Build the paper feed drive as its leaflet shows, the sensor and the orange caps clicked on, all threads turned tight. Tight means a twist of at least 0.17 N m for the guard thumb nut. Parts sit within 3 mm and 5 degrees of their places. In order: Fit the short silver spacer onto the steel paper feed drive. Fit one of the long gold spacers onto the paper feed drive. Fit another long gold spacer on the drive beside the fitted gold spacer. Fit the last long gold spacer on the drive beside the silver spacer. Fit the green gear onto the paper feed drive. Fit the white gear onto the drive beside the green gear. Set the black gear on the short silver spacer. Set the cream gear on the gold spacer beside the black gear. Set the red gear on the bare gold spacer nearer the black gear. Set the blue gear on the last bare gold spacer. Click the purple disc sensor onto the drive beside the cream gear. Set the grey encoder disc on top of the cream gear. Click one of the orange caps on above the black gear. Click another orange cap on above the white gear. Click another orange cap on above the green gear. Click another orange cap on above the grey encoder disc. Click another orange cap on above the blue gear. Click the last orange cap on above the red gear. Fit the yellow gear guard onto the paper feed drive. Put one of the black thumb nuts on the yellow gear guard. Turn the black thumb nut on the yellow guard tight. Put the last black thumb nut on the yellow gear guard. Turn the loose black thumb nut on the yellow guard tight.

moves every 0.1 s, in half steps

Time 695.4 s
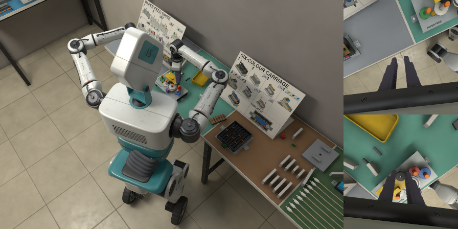C555 R492818532500600500483500402024e543758477 L431807555500600500539500408019e362741524

R500500500500574500500
R500500500500554500500
hold
hold
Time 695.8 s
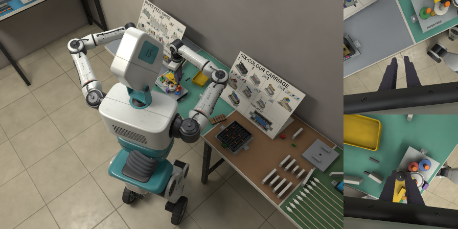C555 R492818532500600500449500414023e543758477 L431807555500600500539500408019e362741524

hold
R500500500500502500510
R500500500500502500509
hold
hold
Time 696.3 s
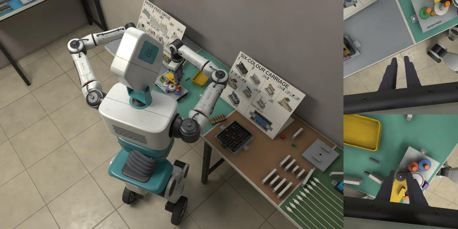C555 R492818532500600500449500414031e543758477 L431807555500600500539500408019e362741524

R500496500
R500486500
R500472500
R500458500
